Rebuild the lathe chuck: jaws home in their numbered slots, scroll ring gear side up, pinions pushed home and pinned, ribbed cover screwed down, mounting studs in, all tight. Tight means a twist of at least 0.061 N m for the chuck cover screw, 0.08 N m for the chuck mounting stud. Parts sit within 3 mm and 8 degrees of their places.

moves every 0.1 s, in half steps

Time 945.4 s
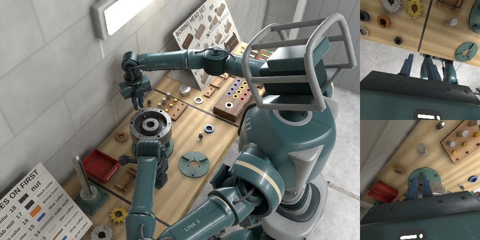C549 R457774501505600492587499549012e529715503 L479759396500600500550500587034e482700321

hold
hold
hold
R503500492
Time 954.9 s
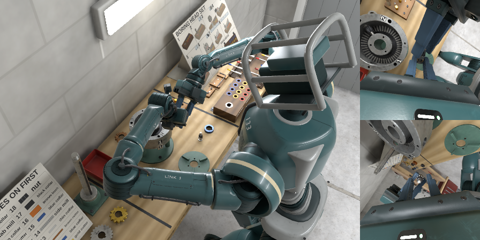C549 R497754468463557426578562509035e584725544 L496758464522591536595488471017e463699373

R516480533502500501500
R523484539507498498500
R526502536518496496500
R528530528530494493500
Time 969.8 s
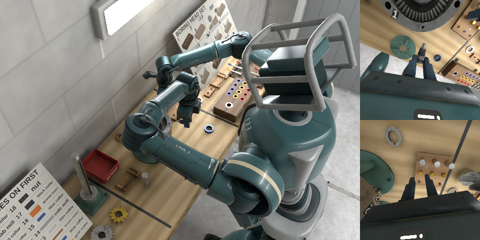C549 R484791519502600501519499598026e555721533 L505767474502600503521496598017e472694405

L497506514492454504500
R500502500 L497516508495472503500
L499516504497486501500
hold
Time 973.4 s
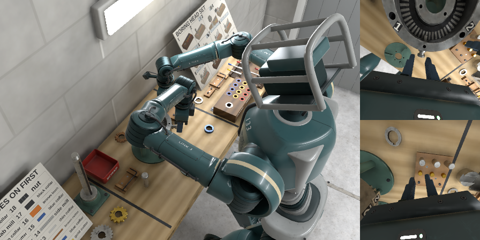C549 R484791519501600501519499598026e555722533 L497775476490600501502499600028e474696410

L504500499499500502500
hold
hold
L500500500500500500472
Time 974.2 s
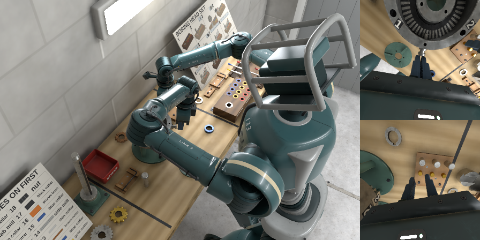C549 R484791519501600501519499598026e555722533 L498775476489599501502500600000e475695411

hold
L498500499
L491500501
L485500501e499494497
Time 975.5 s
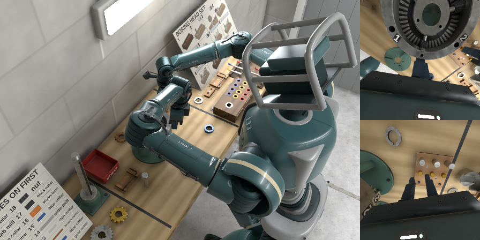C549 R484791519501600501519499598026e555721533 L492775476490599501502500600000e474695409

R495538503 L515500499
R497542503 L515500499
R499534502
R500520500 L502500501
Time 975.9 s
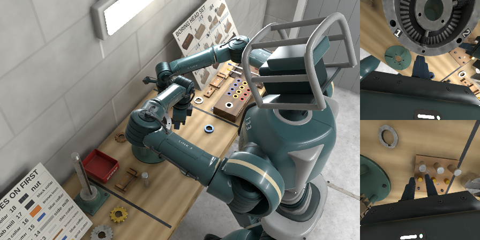C549 R483799520502600501519499598026e554725531 L494775476489599501502500600000e474695410

R500508500
hold
R500500500500500500474
R500500500
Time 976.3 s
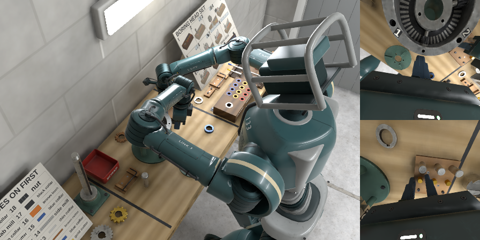C549 R483800520502600501519499598021e554726531 L494775476489599501502500600000e474695410

hold
hold
hold
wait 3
R500482500 L504482499
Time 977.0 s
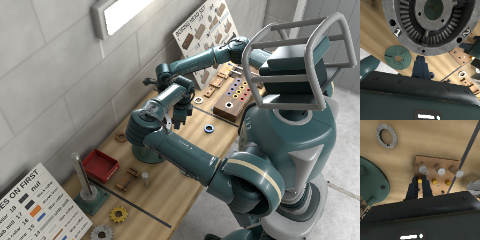C549 R483800520502600501519499598012e554726531 L494775476489599501502500600000e474695410

R501462498 L507462498500500500530
R499440489499498502500 L505454485500498500500
R494424479501496503500 L501456466499496497500
R489410463503494503500 L491468438499494497500
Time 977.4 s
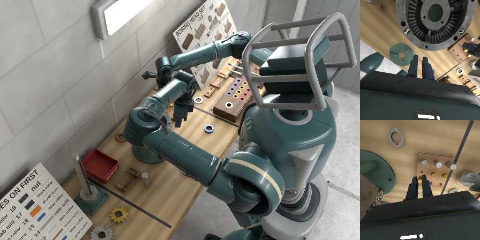C549 R482788518500600501517499598012e555720533 L495766472490599500501500600016e473690406

R488404448505492504500 L483482412501492496500
R485404436507490504500 L477490393501488496500
R481412430505488504500 L473492384499488496500
R474426420502486501500 L473492379499488496500
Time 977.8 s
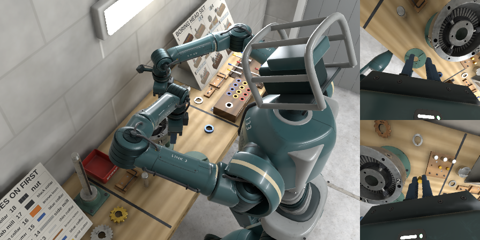C549 R479767505496600506510495599012e550710530 L491763450492600500493499600030e467687384

R465444408501484498500 L475490380499488496500e496494368
R460466400499484497500 L475492380499488496500e508500368
R457482395497482497500 L473490379500486494500e521512361
R455494394495482496500 L472490381498486493500
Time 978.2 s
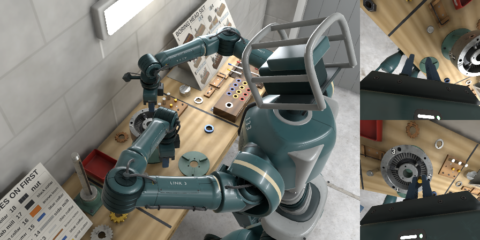C549 R470759483498600504498496600012e537706517 L485761424496600501483498599030e468687354

R456500399495482496500 L473492384497488495500
R462508411495484496500 L478494396499490497500
R470512427497488497500 L481494411499492497500
R480518453498492499500 L485496436499494497500
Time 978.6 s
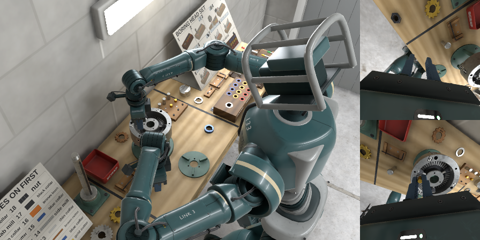C549 R462760464501600501486499599012e527707499 L480759402499600501475499597030e478695327

R489522477 L491498459499496497500
R496516494 L494498479
hold
R500500500
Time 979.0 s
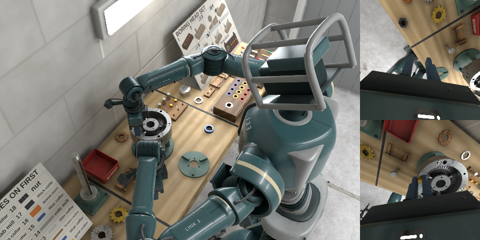C549 R460763461501600501484499599012e526709496 L479758396500600500474500596030e482698321

hold
R500500500
R503504505
R506508508
R504510506
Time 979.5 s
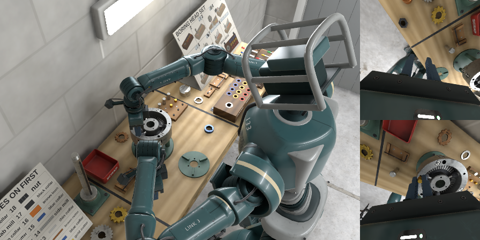C549 R461764461501600501484499599012e526709497 L479758396500600500474500596030e482698321

R501510503
R500512500
R500512500
R500508500
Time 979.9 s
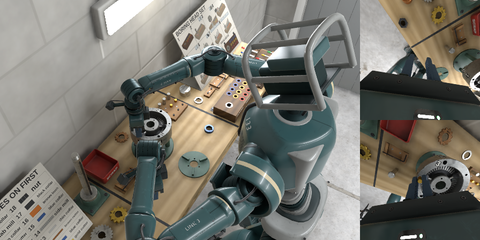C549 R461766462501600501484499599012e526711498 L479758396500600500474500596030e482698321

hold
hold
R500506500
R500512500
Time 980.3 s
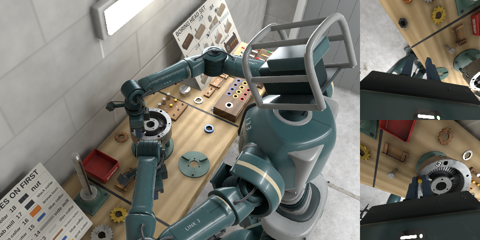C549 R461768462501600501484499599012e526711498 L479758396500600500474500596030e482698321

R500510500
hold
hold
R500502500500500500512
hold
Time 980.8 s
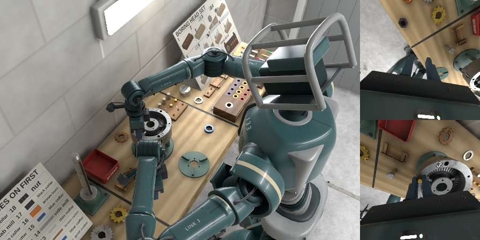C549 R461768462501600501484499599013e526712498 L479758396500600500474500596030e482698321

hold
hold
R500496500
R500482500
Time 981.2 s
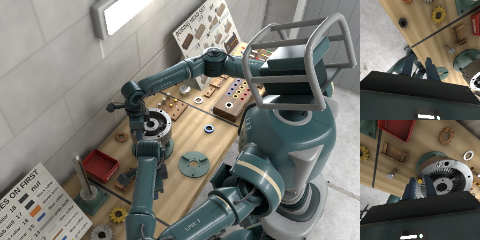C549 R461769462501600501484499599024e526712498 L479758396500600500474500596030e482698321

R501468504500504500500
R508464515501516498500
R518468529501532498503
R528470547503554499500
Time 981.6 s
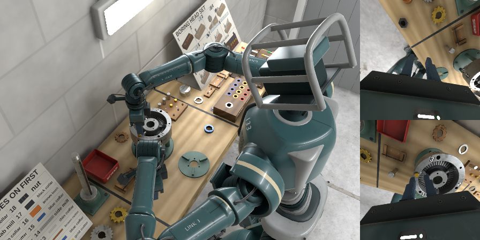C549 R463762465502600501497499600024e528708501 L479758396500600500474500596030e482698321

R537472565504574499500
R544476578506586500500
R548482590506590500500
R546500596504582501500
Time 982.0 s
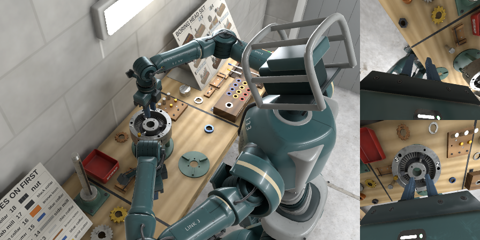C549 R471757479502600504548496587027e537705516 L479758396500600500474500596030e482698321

R542524596502570501500
R535544596500556500500
R528558592499540502500
R526568587499530502500
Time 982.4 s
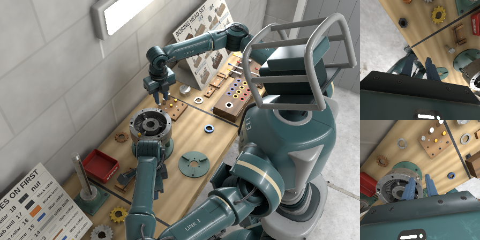C549 R480763500503600504584496554027e549709529 L479758396500600500474500596030e482698321

R523572582499522502500
R520574580497518503500
R518576578497516503500
R516568565497514501500
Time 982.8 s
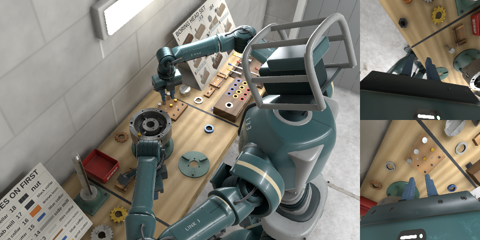C549 R485781520501600501593499538027e558717535 L479758396500600500474500596030e482698321

R514556547500510500500
R507544530500506500500
R501532515
R501516504
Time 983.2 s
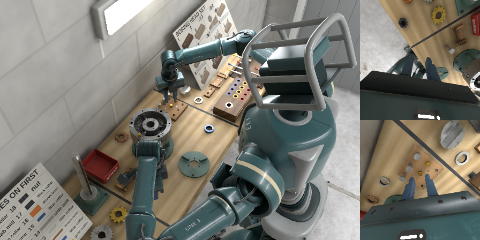C549 R487791527501600500594499533027e560722536 L479758396500600500474500596030e482698321

R500504500
hold
hold
R500518500
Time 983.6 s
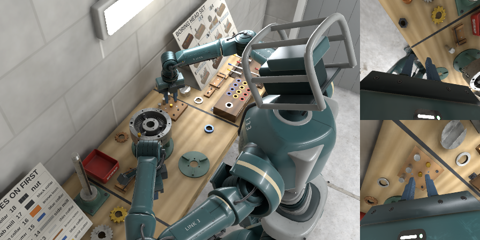C549 R487792528501600500594499533027e560722536 L479758396500600500474500596030e482698321

R502534501
R502540501e499510496
R500532500
R500518500
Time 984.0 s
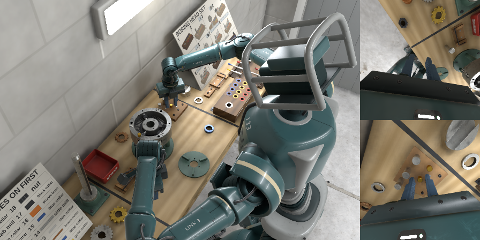C549 R488799528501600500594499533027e559724535 L479758396500600500474500596030e482698321

hold
R500500500
R500500500500500500473
hold
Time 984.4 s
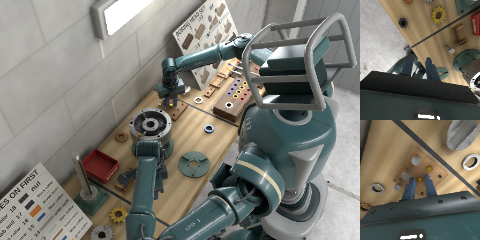C549 R488800528501600500594499533024e559725535 L479758396500600500474500596030e482698321

hold
hold
hold
hold
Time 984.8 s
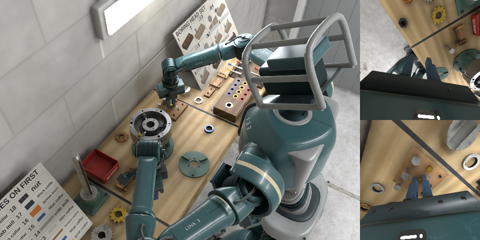C549 R488800528501600500594499533012e559725535 L479758396500600500474500596030e482698321

hold
hold
R500480500
R499460497
R490440486502500501500
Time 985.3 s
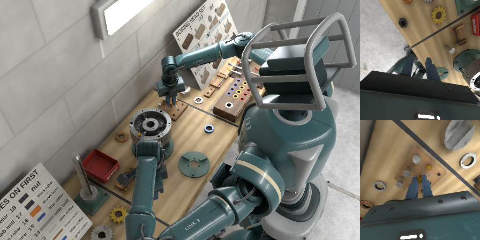C549 R488796527501600500594499533012e560723535 L479758396500600500474500596030e482698321

R480428472504498501500
R465418453506496500500
R455416439506494500500
R448422430504492499500
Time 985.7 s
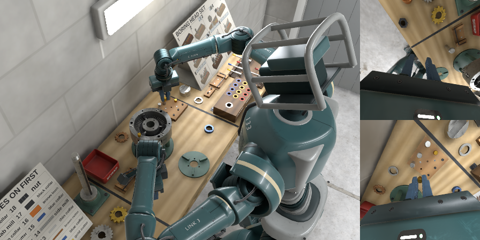C549 R481779518500600504593498536012e553715532 L479758396500600500474500596030e482698321

R444428427501490498500
R441436423496488499500
R441446425496488501500
R448460434496488501500
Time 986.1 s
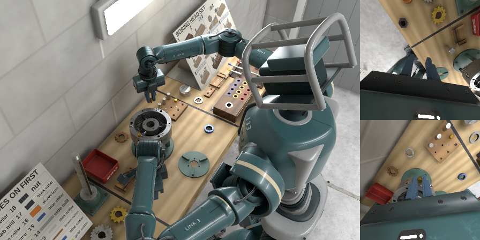C549 R468764502501600503590498543012e540709520 L479758396500600500474500596030e482698321

R460474449496490501500
R473492468496492501500
R487508483
R494510494
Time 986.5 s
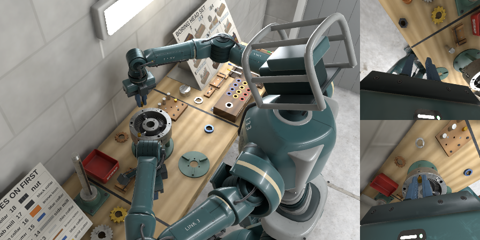C549 R461762494501600500587499549012e534708512 L479758396500600500474500596030e482698321

R498504499
hold
hold
R502508494
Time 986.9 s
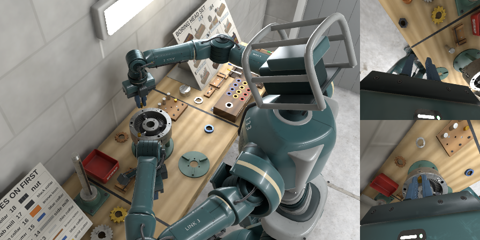C549 R461763493501600501587499548012e534708512 L479758396500600500474500596030e482698321

R505514491
R504514495
R503510499
R500512500
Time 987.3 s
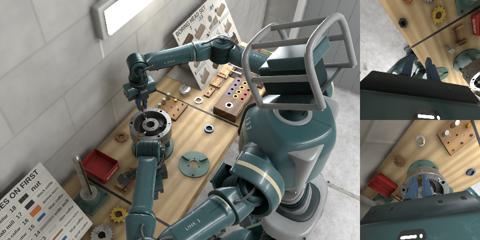C549 R462765492501600501587499549012e534710512 L479758396500600500474500596030e482698321

R500512500
R500508500
hold
hold
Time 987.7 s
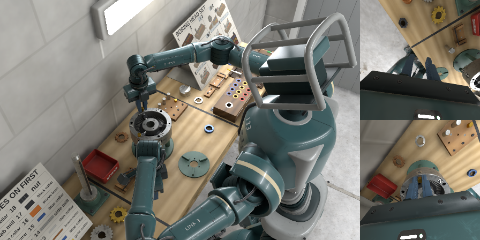C549 R462767492501600501587499548012e534711512 L479758396500600500474500596030e482698321

R500508500
R500514500
R500510500
hold
hold
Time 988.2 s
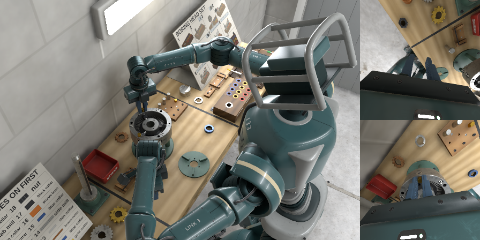C549 R462768492501600501587499548012e534711512 L479758396500600500474500596030e482698321

R500504500500500500512
hold
hold
hold
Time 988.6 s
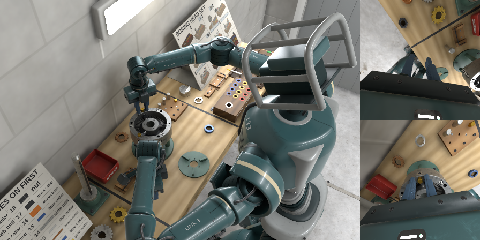C549 R462769492500600501587499549024e534712512 L479758396500600500474500596030e482698321

R500490500
R502474501500502500500
R503466509498512499500
R509474524498528499500
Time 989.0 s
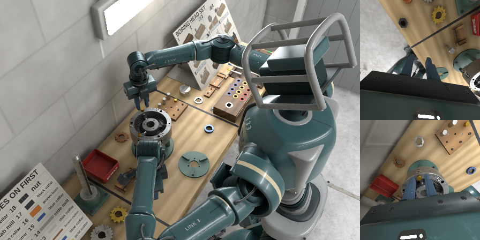C549 R462764494501600500591499542024e534709513 L479758396500600500474500596030e482698321

R517488544498552499503
R524498561496576499500
R532508574495594496500
R540520581497604495500
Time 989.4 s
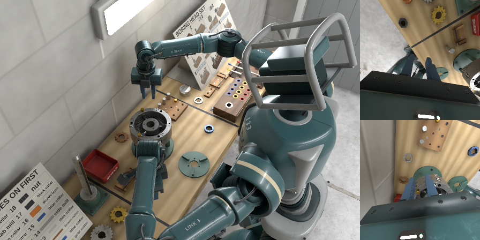C549 R468764508501600497599498483027e541709521 L479758396500600500474500596030e482698321

R547534579499608496500
R554548577501608496500
R560558573503606497500
R565570570505606497500
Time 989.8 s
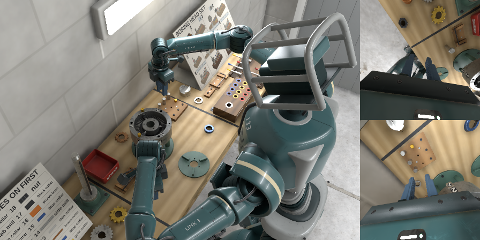C549 R479773522501600497563497423027e553714532 L479758396500600500474500596030e482698321

R563574565504600499500
R554568554504584499500
R540556539504562499500
R522544522502534501500
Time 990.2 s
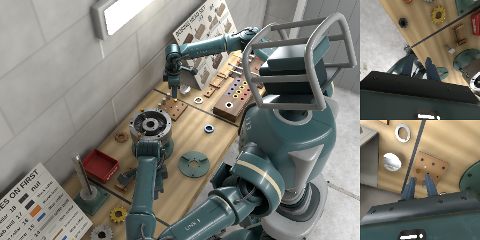C549 R492789535501600501502501400027e565720539 L479758396500600500474500596030e482698321

R509528509500514500500
R503512503
hold
hold
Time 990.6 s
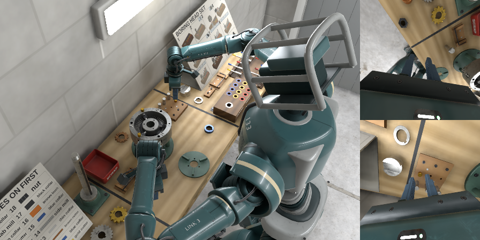C549 R492792535501600500499500400027e566722539 L479758396500600500474500596030e482698321

R500518500e494498498
R500536500e493508496
R499538502
R500532500
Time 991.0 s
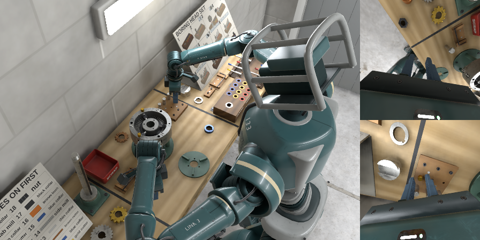C549 R492799535501600500499500400027e565723538 L479758396500600500474500596030e482698321

R500518500
R500508500
hold
hold
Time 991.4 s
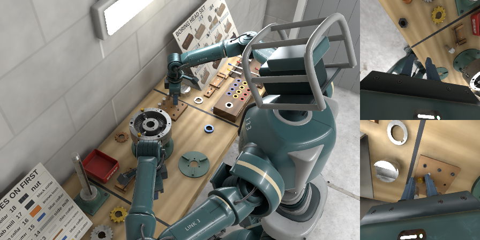C549 R492800535501600500499500400027e564725538 L479758396500600500474500596030e482698321

R500498500500502500473
hold
hold
hold
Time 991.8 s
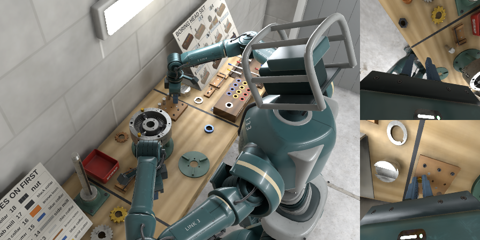C549 R492800535501600500498500400012e564724538 L479758396500600500474500596030e482698321

hold
hold
R500482500 L508510513500516500496
R499462496 L519522532500534500500e475480536
R500446481502498501500 L533536553498556499500
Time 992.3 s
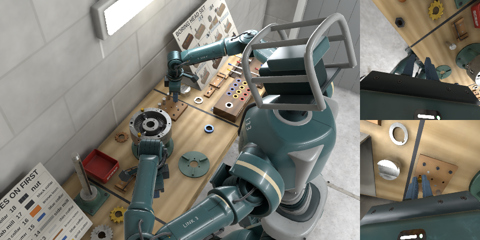C549 R492796535501600501498501400012e565723538 L481761399500600500486500599026e479696325

R500436462 L542548569499576502500
R502432437503498499500 L551556580500588500500
R503430417503498499500 L555560588500594500500
R502430406503498499500 L554562590502598501500e457508642
